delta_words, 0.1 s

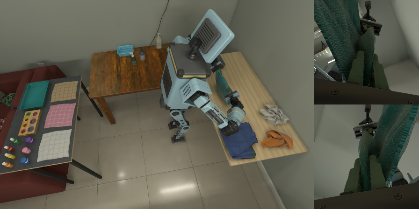R 599 1190 952, -16 -2 99, -75 65 -11, 12. L 569 1194 1131, 14 -1 -99, 76 -64 12, 11. Base. Camera 2207, -3 83 55, 100 4 0

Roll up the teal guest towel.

R right 5 up 3 tipnear 1 tipleft 8 close 5 L right 5 up 3 away 2 tipnear 1 tipleft 8 close 4 B500500500
